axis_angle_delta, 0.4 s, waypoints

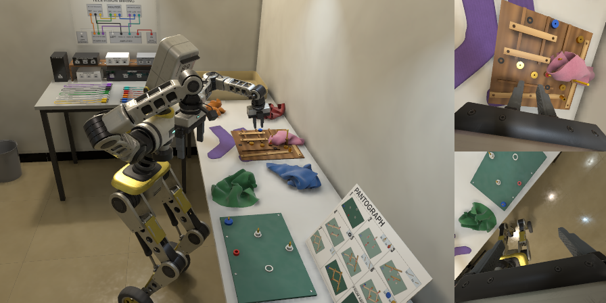R 330 -269 422, 0 0 -100, 0 -100 0, 110. L 287 516 144, 0 25 -97, 83 54 14, 26. Base. Camera 832 -1143 999, -34 79 -51, 91 42 5

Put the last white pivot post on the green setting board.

right position: 0.0 0.0 0.0
left position: -0.1 3.5 0.1; rotation: 0.24 0.11 -0.96 34.9
